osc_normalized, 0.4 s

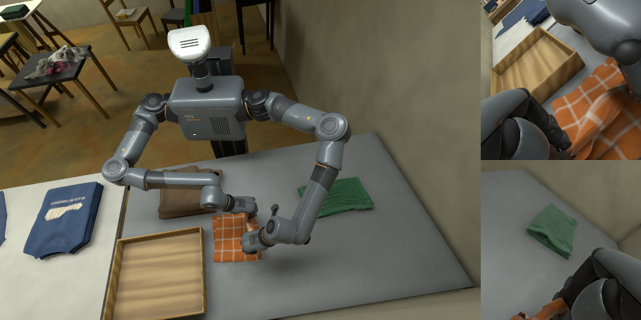R 400 166 118, -2 8 -100, -14 99 9, 0, tips 16 34 124, 24 50 125, 6 51 126, -13 48 121. L 537 196 120, 0 9 -100, -15 98 9, 0, tips 16 -36 125, 24 -51 125, 6 -51 126, -13 -48 121. Base. Camera 736 249 999, -55 -13 -82, -8 99 -10

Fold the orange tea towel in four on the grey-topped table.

[0.021, -0.165, -0.039, 0.040, 0.006, 0.000, 1.00, 0.000, 0.000, 0.000, 0.000, 0.000, 0.000, 0.000, 0.000, 0.000, 0.000, 0.000, 0.000, 0.020, -0.162, -0.037, 0.046, 0.010, 0.000, 1.00, 0.000, 0.000, 0.000, 0.000, 0.000, 0.000, 0.000, 0.000, 0.000, 0.000, 0.000, 0.000, 0.000, 0.000, 0.000]
